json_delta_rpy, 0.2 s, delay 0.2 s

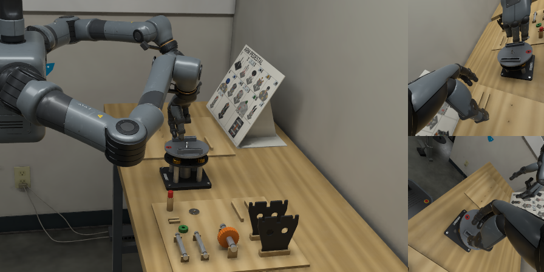R 507 -55 1032, 11 -22 -97, -7 97 -23, 27, tips 17 24 123, 25 68 125, 6 68 125, -13 40 66. L 557 206 1073, -1 0 -100, -78 63 1, 75, tips 17 -1 123, 28 -92 125, 6 -92 124, -13 -40 67. Base. Camera 171 -1664 1723, 23 89 -39, 97 -22 6

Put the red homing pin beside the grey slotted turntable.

{"right": {"position": {"x": -14.3, "y": -43.3, "z": -9.3}, "rotation": {"roll": 3.5, "pitch": 1.6, "yaw": 0.5}, "grip": 0.29}, "left": {"grip": 0.79}}
